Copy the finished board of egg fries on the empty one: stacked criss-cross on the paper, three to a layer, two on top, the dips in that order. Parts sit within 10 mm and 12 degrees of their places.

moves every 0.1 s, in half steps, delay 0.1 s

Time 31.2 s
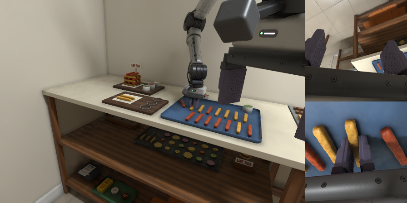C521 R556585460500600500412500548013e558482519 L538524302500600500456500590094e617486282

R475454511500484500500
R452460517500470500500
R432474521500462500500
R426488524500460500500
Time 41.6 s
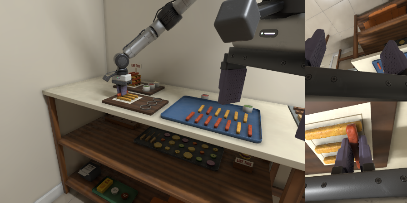C521 R462578483500600500412500547013e522478496 L538524302500600500456500590094e617486282

hold
R500500502
hold
hold
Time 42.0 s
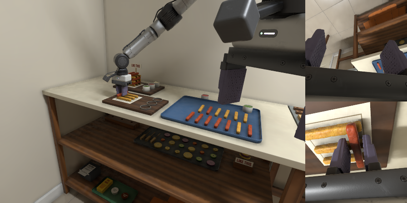C521 R462579483500600500412500547024e522478496 L538524302500600500456500590094e617486282

hold
hold
R500480498
R508460495
R536458482e510460559
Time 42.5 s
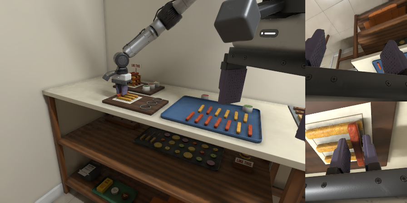C521 R462576482500600500412500547024e522477497 L538524302500600500456500590094e617486282

R568470460
R591488446500502498500
R594500442
R596508441
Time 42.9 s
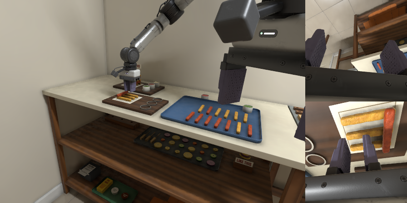C521 R477571474500600501412500548024e525470509 L538524302500600500456500590094e617486282

R596508441498502500500
R596508441
R596508441
R596508441
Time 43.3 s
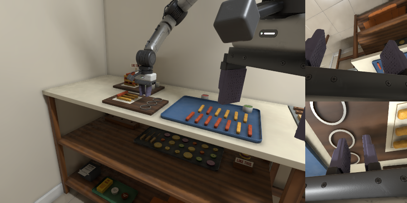C521 R497572461500600500413500549024e531471512 L538524302500600500456500590094e617486282

R596508441
R594508442500502500500
R594506442
R596506441
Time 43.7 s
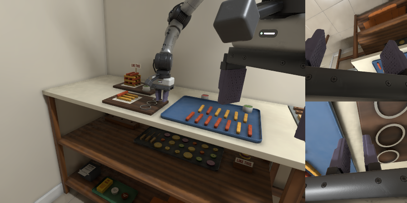C521 R518574449500600500413500550024e536477511 L538524302500600500456500590094e617486282

R596508443e526538477
R594508444500502500500
R587506446
R572506456
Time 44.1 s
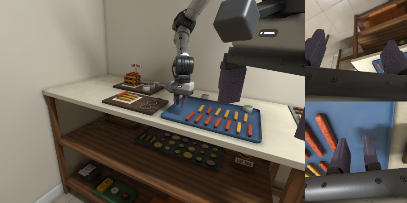C521 R538575437499600500414500550024e542485507 L538524302500600500456500590094e617486282

R549504471
R523500485
R508500495
hold
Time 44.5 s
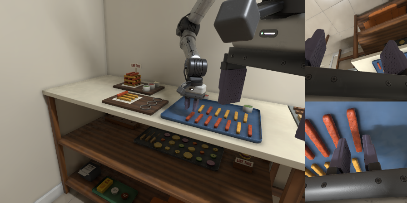C521 R547576431499600500414499550024e547491503 L538524302500600500456500590094e617486282

hold
R500532502
R500558502500500498497
R502550500
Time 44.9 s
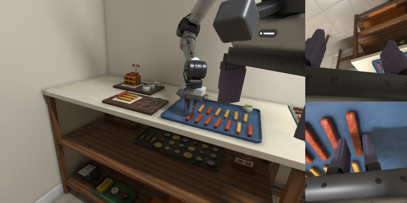C521 R547580431500600500414500550024e548492502 L538524302500600500456500590094e617486282

R500524498
R498510500
R500502500
hold
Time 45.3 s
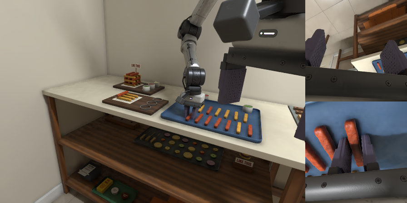C521 R547585431500600500414500550021e549494500 L538524302500600500456500590094e617486282

R500500500500500500497
R500500500
R500500500500500500497
hold
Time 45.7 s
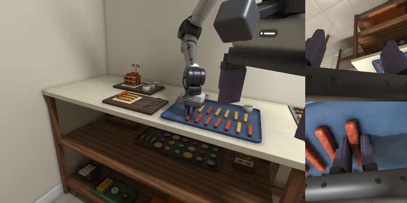C521 R547585431500600500414500550015e549494500 L538524302500600500456500590094e617486282

R500500500500500500497
R500500500
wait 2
R500482500500500500497
R494462503
